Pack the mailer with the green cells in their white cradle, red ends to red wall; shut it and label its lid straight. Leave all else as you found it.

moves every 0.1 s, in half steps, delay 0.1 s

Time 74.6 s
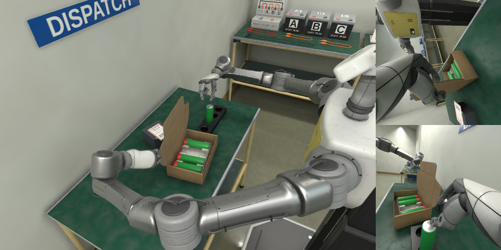C540 R521691522491577437414462466023t514523634i516578635m507547580r489544571e623675531 L459684410504562579400500506017t515472634i516426635m507453580r489457571e492638318

R511582562468528448500
R509574535478524453500
R505554509488518465500
R505530496496510480500
R503510495
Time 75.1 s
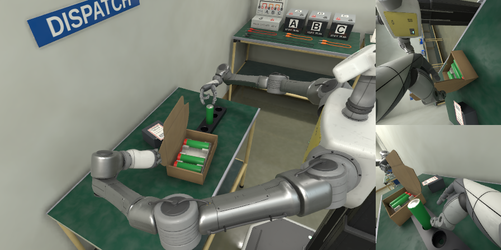C540 R524709536501558419400496496023t514523634i516578635m507547580r489544571e617677529 L458684411504562578400500506017t515472634i516426635m507453580r489457571e492638318

R503500497500500497500
hold
hold
R501504486t499497500i500503500
R502508472t499494500i500506500
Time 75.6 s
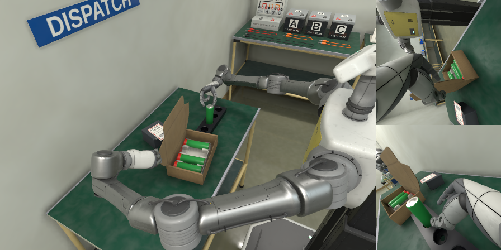C540 R524710535503557418400500497023t514523634i516578635m507547580r489544571e617677529 L459684410505562578400500506017t515472634i516426635m507453580r489457571e492638318

R505514456
R504520446503502500500
R504520446
R503518452
R504514465
